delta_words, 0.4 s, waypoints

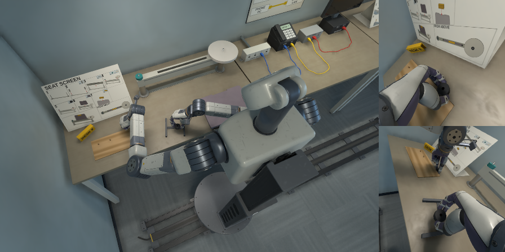R -61 1124 634, -9 98 -19, -91 0 42, 28, tips 15 26 124, 23 68 125, 6 69 125, -10 43 56, -22 42 51. L -349 1165 664, 12 99 10, 99 -13 0, 27, tips 15 -26 124, 24 -68 125, 5 -69 125, -10 -40 60, -21 -39 55. Base. Camera 1962, 1 87 49, 100 -1 0

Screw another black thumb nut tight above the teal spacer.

R right 5 up 4 away 11 close 15t502520495i499489497m501492497r500500500l500500500 L up 6 tipaway 0 close 15t503472491i498515496m500514495r500499497l500499498 B500500500
